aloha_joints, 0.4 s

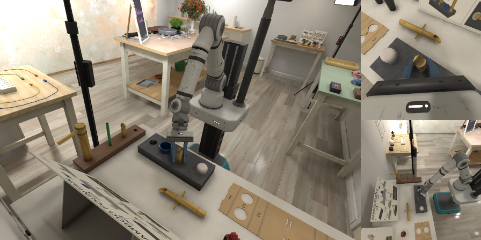R joints -7 31 119 108 24 44, 626 151 66, 52 44 -73, 65 -76 0, 34. Torso joints 488. Base. Camera 1109 433 647, -70 -44 -56, -58 81 10
[-0.116, 0.538, 2.085, 1.890, 0.410, 0.760, 0.31, 0.488, 0.000, 0.000, 0.000]

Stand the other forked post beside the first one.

[-0.068, 0.414, 2.153, 1.714, 0.422, 0.909, 0.42, 0.488, 0.000, 0.000, 0.000]
